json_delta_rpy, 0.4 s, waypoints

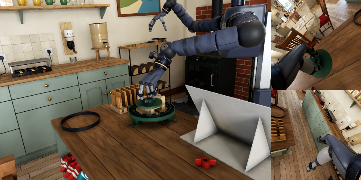R 531 -302 494, 0 0 -100, 100 0 0, 96, tips 15 -12 123, 21 106 124, 4 106 125, -13 107 122, -28 104 102. L 500 502 240, -1 0 -100, -73 -68 0, 25, tips 15 -27 124, 24 -66 125, 6 -68 125, -10 -43 56, -22 -42 51. Base. Camera 361 1363 560, 21 -93 -30, -98 -20 -7

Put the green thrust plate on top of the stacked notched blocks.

{"right": {"position": {"x": -0.5, "y": -0.4, "z": 0.6}, "rotation": {"roll": 0.1, "pitch": 0.0, "yaw": 0.0}, "thumb": {"thumb_x": 0.0, "thumb_y": 0.1, "thumb_z": 0.0}}, "left": {"position": {"x": 21.8, "y": -146.8, "z": 0.7}, "rotation": {"roll": -0.3, "pitch": -0.2, "yaw": -13.5}, "grip": 0.11, "thumb": {"thumb_x": 4.0, "thumb_y": -32.0, "thumb_z": -12.1}, "index": {"index_x": -2.8, "index_y": 16.4, "index_z": -5.8}, "middle": {"middle_x": -0.8, "middle_y": 16.7, "middle_z": -7.1}, "ring": {"ring_x": -0.2, "ring_y": 0.2, "ring_z": -0.2}, "little": {"little_x": 0.5, "little_y": 0.4, "little_z": 0.8}}}
